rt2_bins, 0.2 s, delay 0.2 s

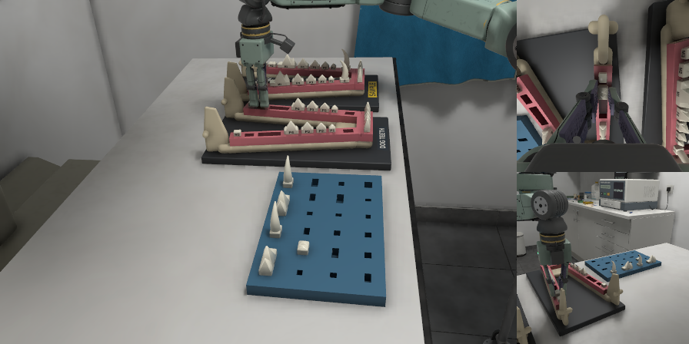R 787 -117 81, 0 0 -100, -18 -98 0, 16. Camera 599 960 538, 16 -84 -52, -99 -15 -7

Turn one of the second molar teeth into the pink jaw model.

0 128 128 128 128 128 128 232
